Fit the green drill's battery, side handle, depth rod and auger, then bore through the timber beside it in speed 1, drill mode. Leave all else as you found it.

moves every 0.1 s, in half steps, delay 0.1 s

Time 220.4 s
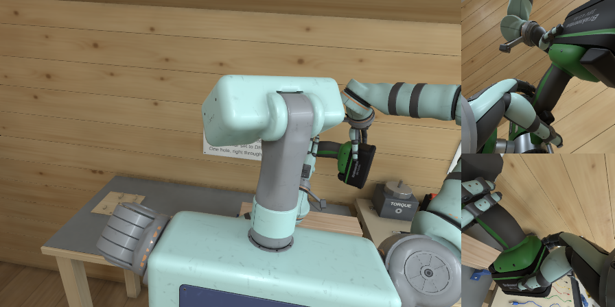C526 R597585437519598490552499585076t514500605i519595601m504583606e621534362 L570594455539489591505599509081t513511603i518410603m503410605e484644402

R493490492 L495492498500502500500i498511503
R488488485 L494484496500506500500i498513503
R487488484i499441498m501479498 L494482496500506500500i499513503
R489488489
L497494497499502498500
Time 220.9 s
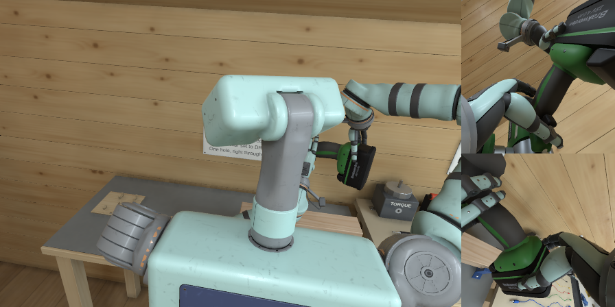C526 R595585436519598490553499585076t515500605i516595601m503583606e621533361 L570592454542489590505599509081t513513603i517419606m503410605e483644403

Li500506502m500503500
Li501499500m500506500
Rt495546493i501440498 Li501497499
Li501496499m500506500
Lm500506500
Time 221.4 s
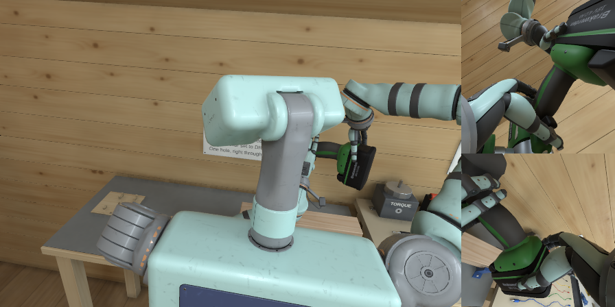C526 R596585435519598490553499585076t515500605i518595601m503583606e621533361 L570592454542489590506599509081t513513602i517415606m503416605e483644403

Lm500506500
Lm500505500
Lt500482504i500511502m500505500
Lt501461504i499525504m500512500
Lt503443496i499536501m500519498
Lt503453494i499534499m500520497
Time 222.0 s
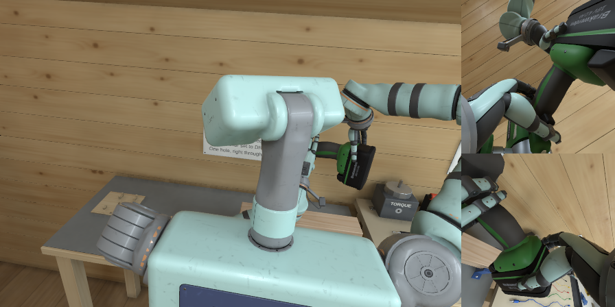C526 R595585435519598490553498585076t515500605i519595601m504583606e621533361 L570592454543490590506599509066t513499606i517419607m503422605e483644403

Rt502551490i498453503m500480498 Lt503453493i499536497m501522496
hold
Lt502452492i500531496
hold
hold
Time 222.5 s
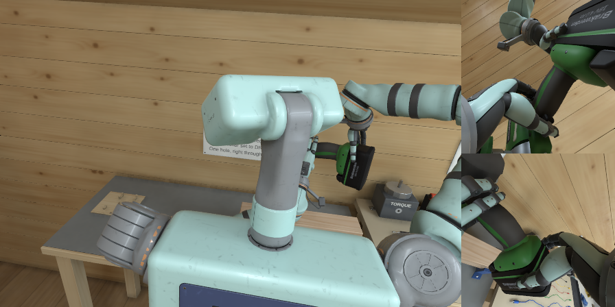C526 R595585435519598490552499585076t517501605i517596601m504584606e621533361 L570592455542490590506599508062t513499606i517425607m503424605e483644403

hold
Rt498550490
hold
hold
hold
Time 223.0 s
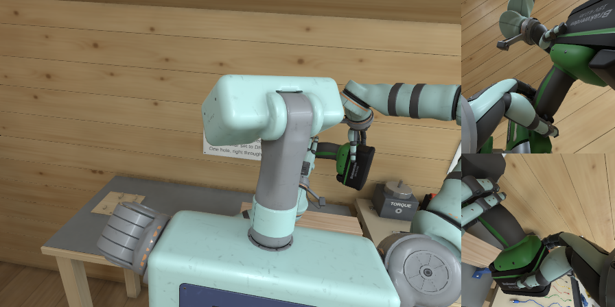C526 R595585436519598490552499585076t517501605i517596601m504584606e621533361 L570592455542490590506599508062t513499606i517425607m503424605e483644403

Rt497550490
hold
hold
hold
R495488493t496550490 L496496495
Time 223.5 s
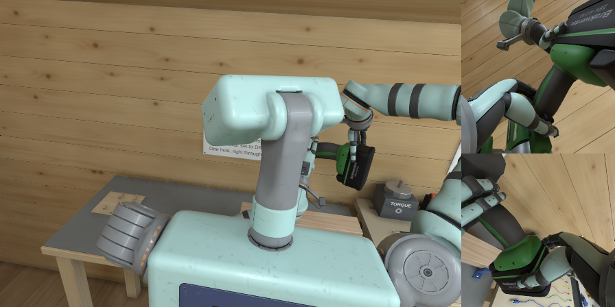C526 R595585436519598490552499585076t517501605i517596601m504584606e621533361 L570592455542490590506599508062t512499606i517425606m503424605e483644403

R495490493 L496498495
L496498495
R495490493 L497500497
R494490496 Lt502453493
R493490494t502550490i499452504 L497500497
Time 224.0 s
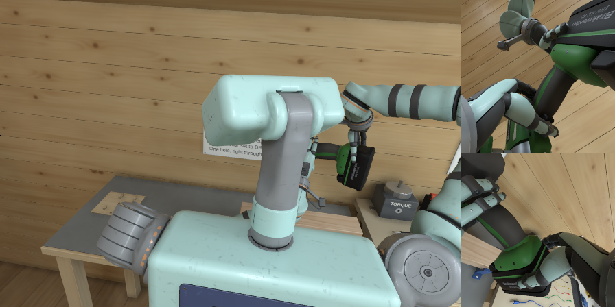C526 R595586436519598490552498585076t514503606i518597601m504585606e622534361 L570593454542490590506599509062t512499606i517424606m504424605e483644403

R494490491
R494490491 L497498499
R494490491 L499498498
L497498499
R493490494 L497500499
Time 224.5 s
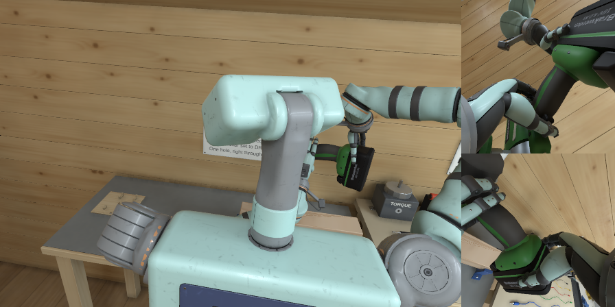C526 R595587436519598491551498586076t515504606i518598600m504586606e622534361 L570594454542489590507599509062t512499606i517424606m503424605e483645403

R493492494
L497500499
R494490490t503546489i498450506 L500500500499500503500
R494490490 L500500500
R491490488
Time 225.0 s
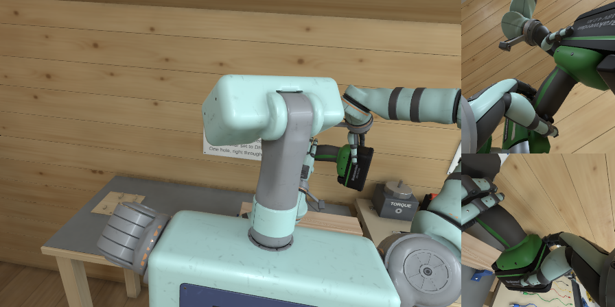C526 R596588436520598492550497586076t513507606i519600599m505589605e622534361 L570594454542489590507599509062t512499606i517424606m503424605e483645402

R492492490 L498500501t503450491i500530497m501517497
hold
R494492490 L499500503
R493494488 L500500504
L500500504
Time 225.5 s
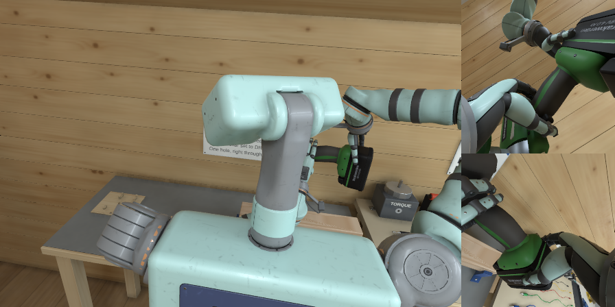C526 R596588437520598493550496587075t510510606i521603597m507593604e623535361 L570595453542488590507599510062t512498606i517423606m503423604e482646402

R492492486
R490492487 L500500506
R491492488
R492496486 L500498504
L500498506
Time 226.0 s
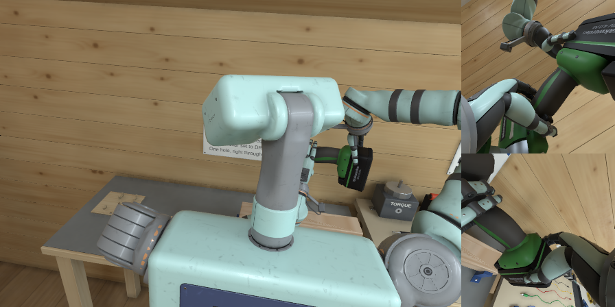C526 R596589436520598493550497587072t510512606i518599599m508595604e623535361 L570596453541488591507599510062t511498606i517423606m503423604e483646401

R491494488 L499498507
R491494488 L499498507
R491496488 L500498506
R493496488 L500498506
L500498506
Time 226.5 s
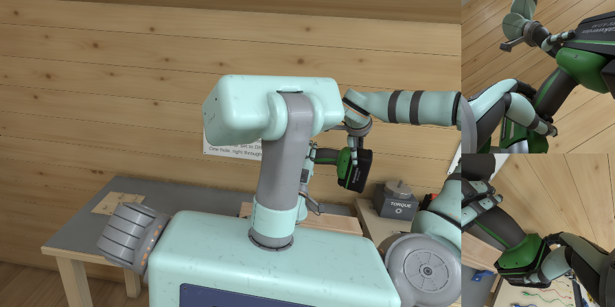C526 R596590436519598492550497587072t510512606i518598599m507595604e623535362 L570597453541488590507599510062t511498606i517423606m503423604e482646401

R491494488
R492494490 L498498505
R492494490
L500498504
R493494488 L500498504
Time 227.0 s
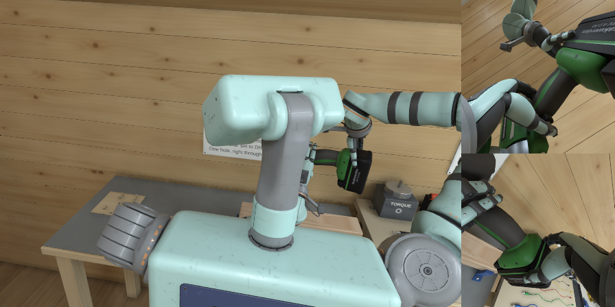C526 R596591436519598492550497586072t511512606i518598599m507595604e623535362 L570598453541488590507599510062t511498606i517423606m503423604e482646401

R493494488
R491494488 L500498504
R491494488
R491494488 L498498505
R491494488
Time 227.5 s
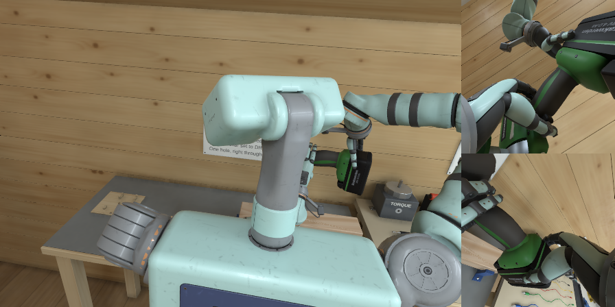C526 R596592436519598492550497586072t511512606i517598599m507595604e623536362 L570599453542488590507599510062t511498606i517423606m503423604e482647401

R491494488 L500498504
R493494488 L500498504
R493494488 L500498504
R493494488
R491494488 L500498504
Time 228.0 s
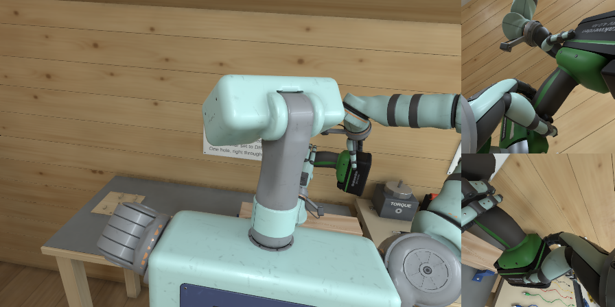C526 R596592436519598492550497587072t511512606i517598599m507595604e623536362 L570600453541488590507599510062t511498606i517423606m503423604e482647401

R491494488
R491494488 L497498503
R491494488 L500498504
R493496488 L500498504
L500498504
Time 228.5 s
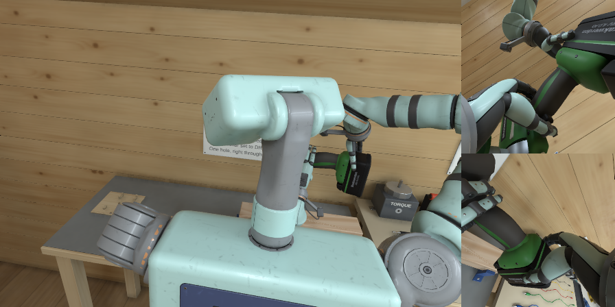C526 R596593437519598492550497587072t510512606i518598599m507595604e623536363 L570601453541488590507599510062t511498606i517423606m503423604e482647400

hold
R490492487
hold
hold
hold
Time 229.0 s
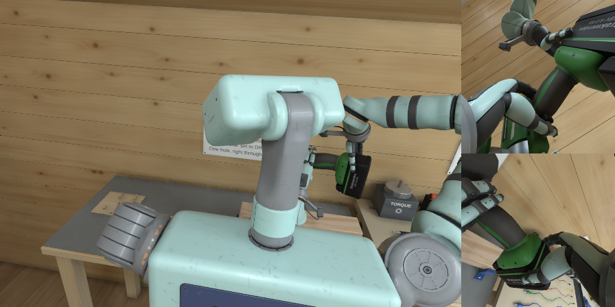C526 R595594436519598491551498586072t514508606i515595601m506591606e623536363 L570601454542489590506599509062t512498606i517424606m503423604e482647401

Rm499475499
hold
Rt500546488m499477498
hold
Rt499546488i502458503
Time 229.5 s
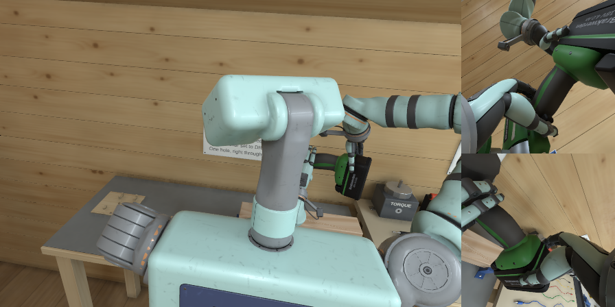C526 R595594436519598490552499585072t515506606i515593602m505589606e623536363 L570602454542490590506600508062t512498606i517424606m504423604e482647401

hold
Rt498550487m500480499
hold
hold
Rt497550488i504461503m501480499
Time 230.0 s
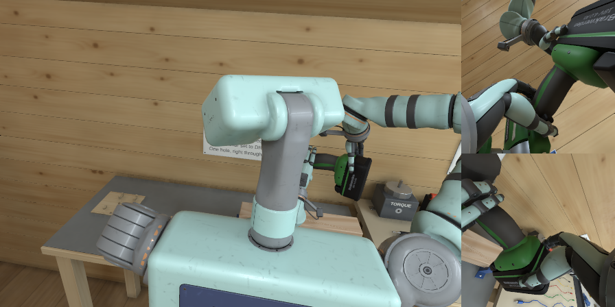C526 R595594436519598490553499585072t515504606i514590603m504587606e622536363 L570602454542490590506600508062t512498606i517424606m504424604e481647401

Rt496548489
hold
hold
R493492494
R493494494t495548488i503461503 L497494499
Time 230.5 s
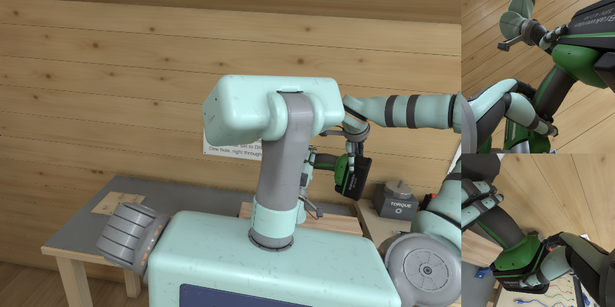C526 R595594436519598490553499585072t514504606i514591603m505587606e622536363 L570602454542490590506600508062t512498606i517424606m504424604e481647401

L497496499
R493496492t504546489i501456502m499475498 L498496501
L498496501
R490494485 L497496503
R489496483 L498496505
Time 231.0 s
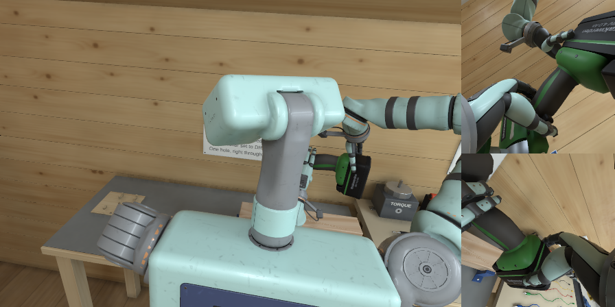C526 R596594437520598492551497586072t510509606i517595601m507592604e623536363 L570602453542489590507599509062t512498606i517424606m503423604e481648400

L500496504
R491494488 L500496504
R492494490 L500496504
R493496488 L500496504
R492496486 L500496504
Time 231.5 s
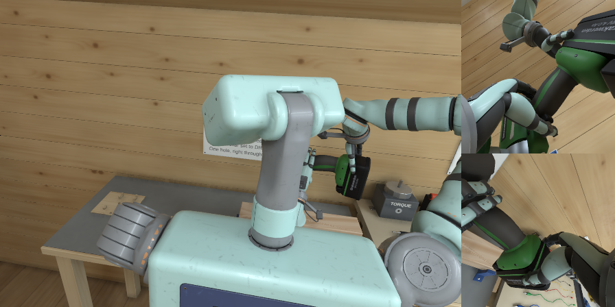C526 R596595437519598492550497586072t510509606i517595601m507593604e623537363 L570603453542489590507599510062t512498606i517423606m503423604e481648400

L500498504
R490496485 L499498507
hold
R490494485 L499496507
R490494487
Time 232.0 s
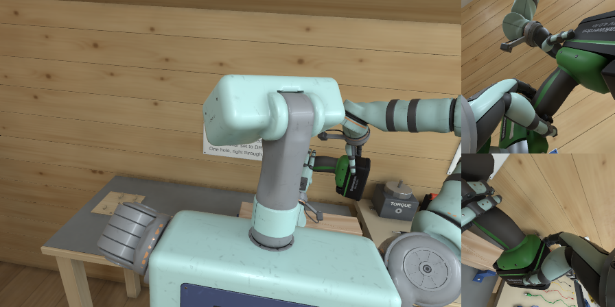C526 R596596436519598492550497587072t511509606i517595601m506593604e624537363 L570604453541488590507599510062t511498606i517424606m503423604e481648400

R491494488 L500496504
R491496488 L500498504
hold
R491496488 L500496504
L499498507
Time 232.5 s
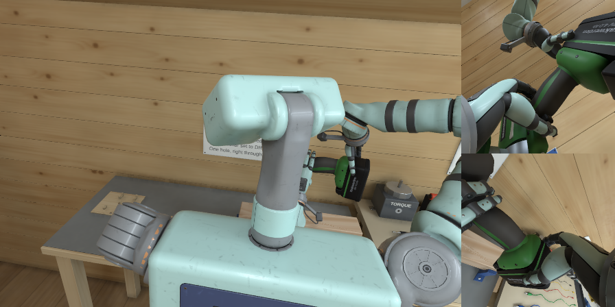C526 R596597437519598492550497587072t510511606i517596600m507594604e624537364 L570605453541489590507599509062t511498606i517423606m503423604e481648399

R489494483
R490494485 L498496505
R490494487 L500496504
R493494488 L500496504
R493494488 L499496503
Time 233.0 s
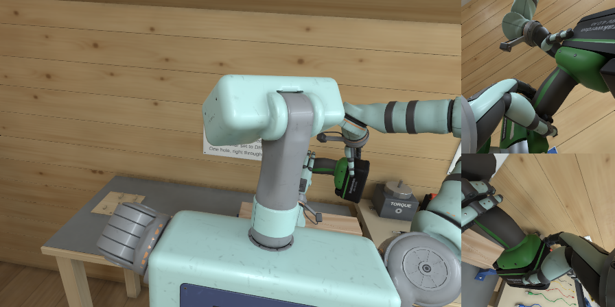C526 R596598436519598491551498586072t511510606i516596600m506593604e624537364 L570606454542489590506599509062t511498606i517424606m503423604e481648399

R492496490 L499496503
L499498503
R490494487
R490494485 L498496505
R489494483 L497496503
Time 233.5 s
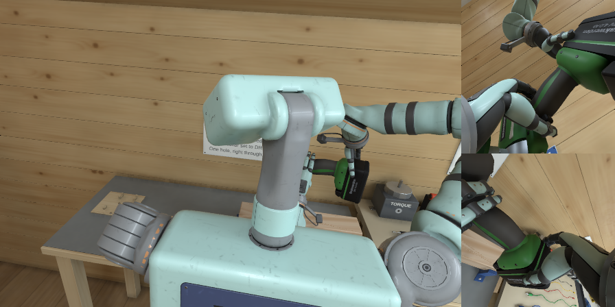C526 R596599437519598491550498587072t510510606i517596600m507593604e624538364 L570607454541489590507599509062t511498606i517424606m503423604e481649399

R490494485 L497496503
R491494488 L499496503
R492494490 L500496504
R491494488 L499496503
R491494488 L499496503
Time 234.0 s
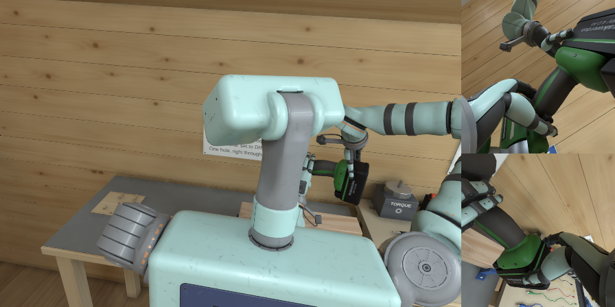C526 R596600436519598491551498586072t511510606i517596600m506593604e624538365 L570607454542489590506599509062t512498606i517424606m503423604e481649399

R490494487 L499496503
R490494485 L499496503
R490494485 L499496503
R490494487 L499496503
R490494487 L499496503
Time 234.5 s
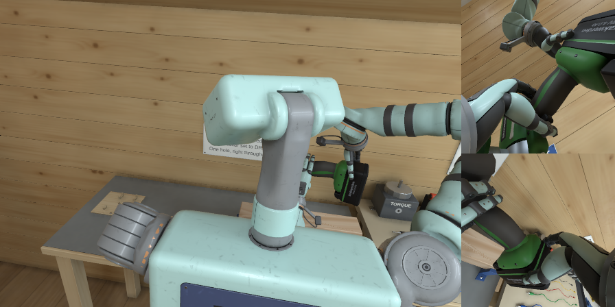C526 R596601437519598491550498586072t511510606i517596600m506593604e624538365 L570608453542489590506599509062t511498606i517423606m503423604e481649399

R490494487 L500496504
R490494487 L500496504
R490494485 L499496503
R490494485 L499496503
R490494487 L499496503
